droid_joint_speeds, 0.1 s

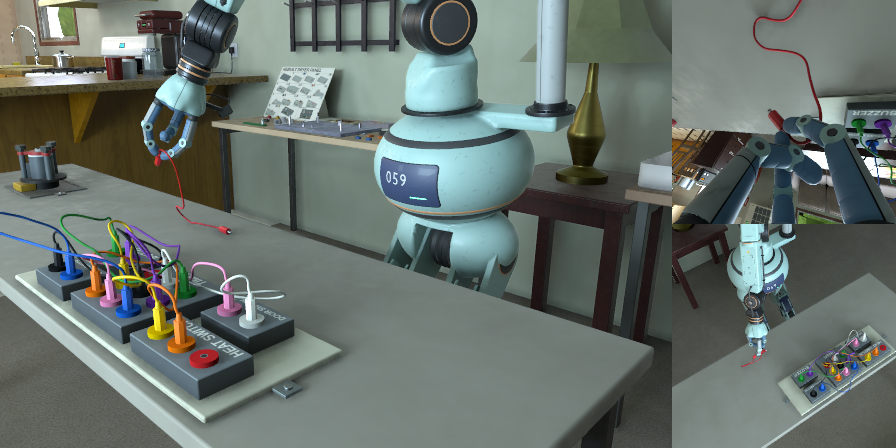R joints 32 28 119 -70 2 -8, 422 -306 882, 32 -31 -90, 68 73 -1, 15, tips 0 28 102, 9 2 144, -8 3 144. Torso joints 271. Base. Camera 977 730 1068, -67 -68 -28, -71 70 -1

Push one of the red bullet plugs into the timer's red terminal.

[-0.25, -0.15, 0.18, 0.43, -0.19, 0.31, 1.00, 0.000, 0.000, 0.000, 0.000, 0.000, 0.000, 0.000, 0.000, 0.000, 0.000, 0.000, 0.000, 0.00]
